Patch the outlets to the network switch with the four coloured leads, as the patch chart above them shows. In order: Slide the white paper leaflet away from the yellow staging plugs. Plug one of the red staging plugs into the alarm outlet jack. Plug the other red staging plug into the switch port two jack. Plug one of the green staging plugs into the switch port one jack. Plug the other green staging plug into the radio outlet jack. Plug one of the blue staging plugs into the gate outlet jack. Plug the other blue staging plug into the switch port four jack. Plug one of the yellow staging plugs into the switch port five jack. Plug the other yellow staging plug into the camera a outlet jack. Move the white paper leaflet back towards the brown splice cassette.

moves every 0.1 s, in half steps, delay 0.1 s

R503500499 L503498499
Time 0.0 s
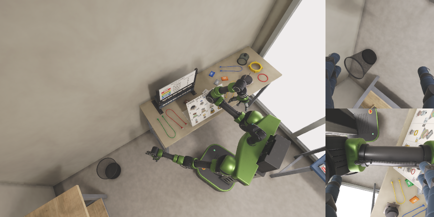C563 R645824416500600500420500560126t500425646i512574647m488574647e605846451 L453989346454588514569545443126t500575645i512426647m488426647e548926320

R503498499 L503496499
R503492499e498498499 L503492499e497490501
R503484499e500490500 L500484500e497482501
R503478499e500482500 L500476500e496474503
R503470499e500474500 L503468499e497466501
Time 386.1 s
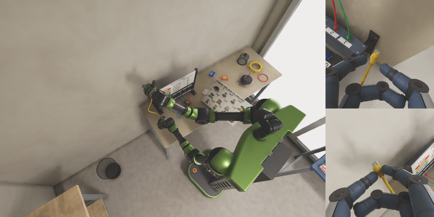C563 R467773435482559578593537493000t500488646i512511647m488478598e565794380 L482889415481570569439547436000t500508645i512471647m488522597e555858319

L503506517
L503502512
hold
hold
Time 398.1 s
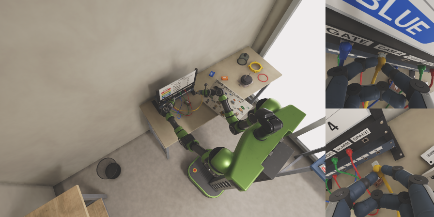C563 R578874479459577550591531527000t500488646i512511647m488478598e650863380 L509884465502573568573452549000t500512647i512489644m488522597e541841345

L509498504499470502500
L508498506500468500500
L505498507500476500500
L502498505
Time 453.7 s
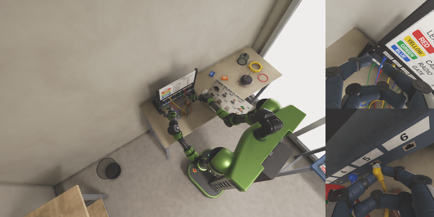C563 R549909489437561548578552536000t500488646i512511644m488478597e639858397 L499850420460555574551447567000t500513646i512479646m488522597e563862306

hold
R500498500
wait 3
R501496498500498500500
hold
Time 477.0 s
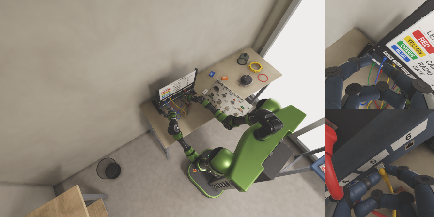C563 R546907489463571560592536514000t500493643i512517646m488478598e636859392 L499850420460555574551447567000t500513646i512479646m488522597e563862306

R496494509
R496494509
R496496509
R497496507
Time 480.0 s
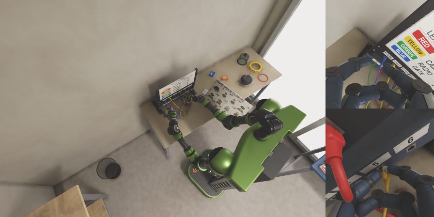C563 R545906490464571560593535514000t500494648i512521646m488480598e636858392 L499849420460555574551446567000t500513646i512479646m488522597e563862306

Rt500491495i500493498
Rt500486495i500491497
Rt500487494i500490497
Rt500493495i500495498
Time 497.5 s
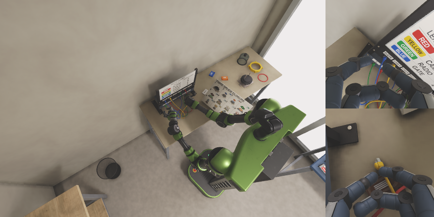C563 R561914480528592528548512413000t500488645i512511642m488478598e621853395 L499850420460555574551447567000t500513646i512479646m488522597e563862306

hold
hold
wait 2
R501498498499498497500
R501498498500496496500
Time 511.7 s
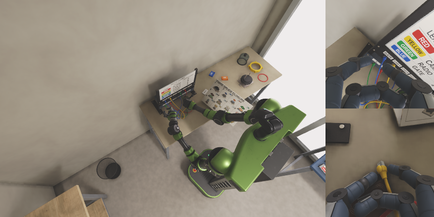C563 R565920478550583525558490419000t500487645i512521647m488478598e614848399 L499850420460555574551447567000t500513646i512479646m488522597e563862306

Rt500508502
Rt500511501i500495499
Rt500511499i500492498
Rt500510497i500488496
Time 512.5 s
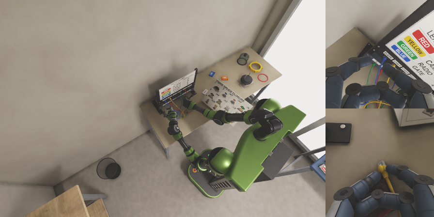C563 R565920478550583526558490419000t500493647i512518648m488479598e614848399 L499850420460555574551447567000t500513646i512479646m488522597e563862306

Ri500477489
Rt500505498i500481490
Rt500511501i500486493
Rt500511501i500491496
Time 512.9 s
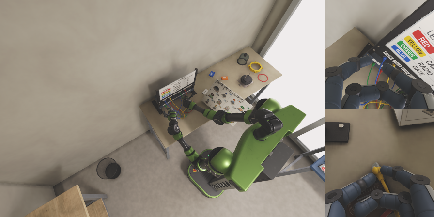C563 R565921478550583525558490419000t500485642i512509644m488478598e614848399 L499850420461555574551447567000t500513646i512479646m488522597e563862306

hold
hold
hold
R504500497504502506500
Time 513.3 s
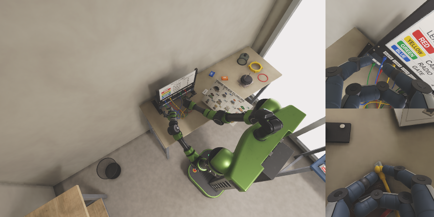C563 R565920478550583525558490419000t500488645i512513646m488478598e614848399 L499849420460555574551446567000t500513646i512479646m488522597e563862306

R506500496508504511500
R506500496511506514500
R506500496512506512500
R505500498512506512500
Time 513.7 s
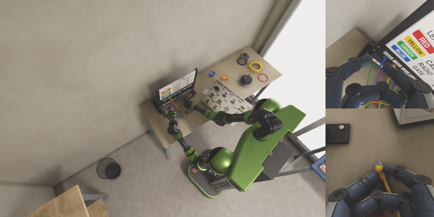C563 R565920478547584527557495418000t500488645i512513646m488478598e617850397 L499850420461555574551447567000t500513646i512479646m488522597e563862306

R504500497512504512500
R503498499
hold
R503498499501500503500
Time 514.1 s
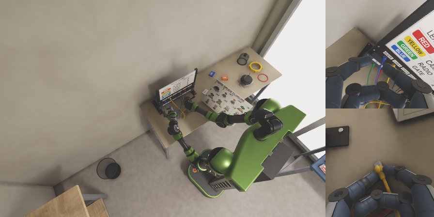C563 R566921478541586532554506416000t500488645i512513646m488478598e620853394 L499850420461555574551447567000t500513646i512479646m488522597e563862306

hold
hold
R504500497502502501500
R504500497505502504500
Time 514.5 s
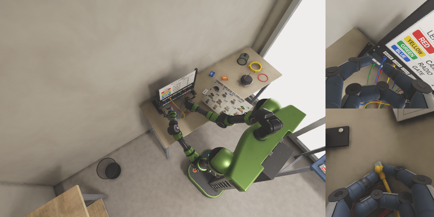C563 R566921478540586532554507416000t500488645i512513646m488478598e620853394 L499850420461555574551447567000t500513646i512479646m488522597e563862306

R504500495506502505500
R504500495505502507500
hold
R504500497
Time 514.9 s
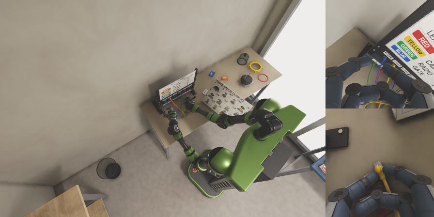C563 R566921477538586534553510416000t500488645i512513646m488478598e622854393 L499850420460555574551447567000t500513646i512479646m488522597e563862306

hold
hold
Ri500481489
Ri500480489
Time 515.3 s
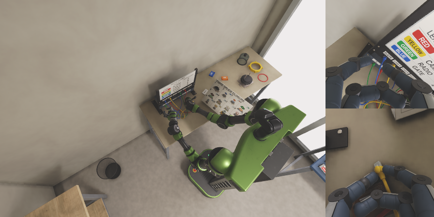C563 R566921477537586535552512416000t500489645i512513646m488478598e622854392 L499850420460555574551447567000t500513646i512479646m488522597e563862306

hold
Ri500482491
Rt500509497i500483491
hold
hold
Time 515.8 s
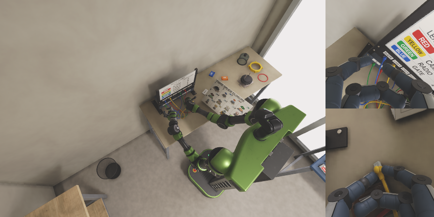C563 R566921477537586535552511416000t500488646i512511645m488478598e622854392 L499850420460555574551447567000t500513646i512479646m488522597e563862306

hold
hold
Rt500512496
Rt500513496
hold
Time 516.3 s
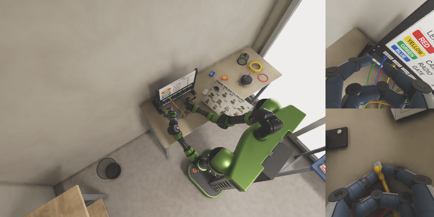C563 R566921477537586535552511416000t500488646i512512645m488478598e622854392 L499850420460555574551447567000t500513646i512479646m488522597e563862306

hold
Rt500511496
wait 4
R503494499
R503490499
R504480502
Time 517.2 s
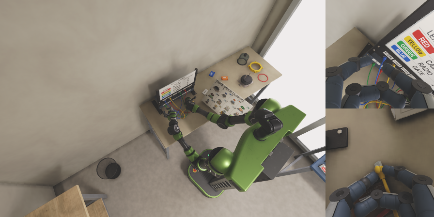C563 R566920477537586535552511416000t500489646i512512645m488478598e622854392 L499850420460555574551447567000t500513646i512479646m488522597e563862306

R504474502
R504470502
R504470502
R504474502
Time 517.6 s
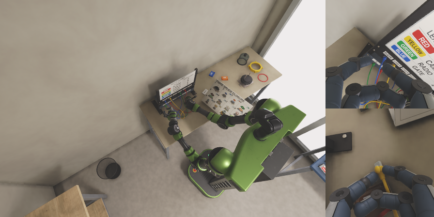C563 R567917478537586535552512416000t500489646i512512645m488478598e623855392 L499850420460555574551447567000t500513646i512479646m488522597e563862306

R504480502
hold
hold
hold
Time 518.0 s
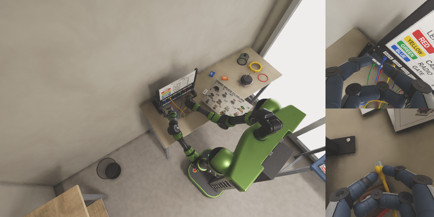C563 R567913478537586535552511416000t500489646i512512645m488478598e624855391 L499850420460555574551447567000t500513646i512479646m488522597e563862306

R501498498504498502500
R503496499506496505500
R504496500514490509500
R507494503518486513500
R506494505523482516500
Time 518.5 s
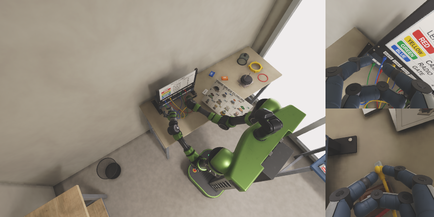C563 R567913478535586537554514417000t500489646i512512645m488478598e626856390 L499850420461555574551447567000t500513646i512479646m488522597e563862306

R505492507525478517500
R507492508525476517500
R507492508525474517500
R507492508523474516500
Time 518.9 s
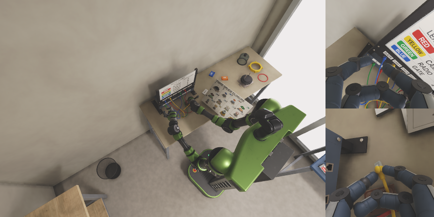C563 R568912480520582554561533428000t500489646i512512645m488478598e635860384 L499850420461555574551447567000t500513646i512479646m488522597e563862306

R507492508523472513500
R508492511523470513500
R506490510521470512500
R504492511519468511500
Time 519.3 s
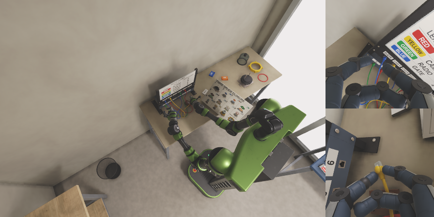C563 R568911482502574567569547445000t500489646i512512645m488478598e643862378 L499850420461555574551447567000t500513646i512479646m488522597e563862306

R500492509515468510500
R496494505513468506500
R494492504513470506500
R490494502509468504500
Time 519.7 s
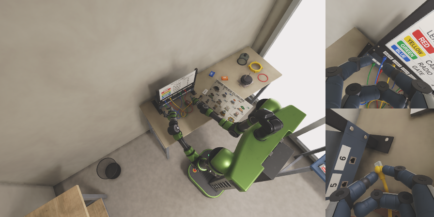C563 R568909484486568572574556462000t500489646i512512645m488478598e648863376 L499850420461555574551447567000t500513646i512479646m488522597e563862306

R488494501507466503500
R487498498505462503500
R487498498504462500500
R487496498503462499500
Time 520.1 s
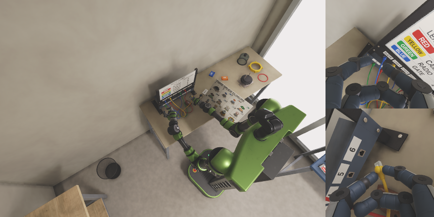C563 R565909485468563571579559483000t500489646i512512645m488478598e649863376 L499850420460555574551447567000t500513646i512479646m488522597e563862306

R487494500501462498500
R487496500499462497500
R487496500498462495500
R487496500497462492500
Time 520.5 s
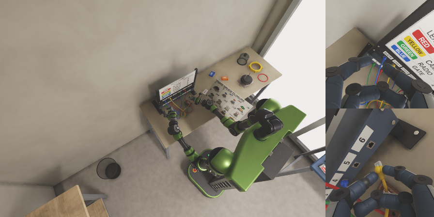C563 R562908484453562562581559503000t500489646i512512645m488478598e648863379 L499850420460555574551447567000t500513646i512479646m488522597e563862306

R487496500495462491500
R488496501494464490500
R486496502494468490500
R481496502495472493500
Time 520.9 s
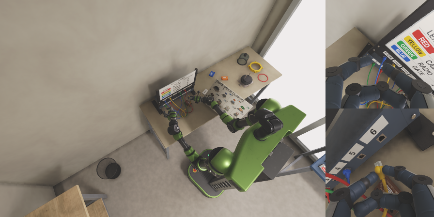C563 R559908485443566549581555520000t500489646i512512645m488478598e645862386 L499850420460555574551447567000t500513646i512479646m488522597e563862306

R476496504497476496500
R473496505499478497500
R472498507500482500500
R476498504500486500500
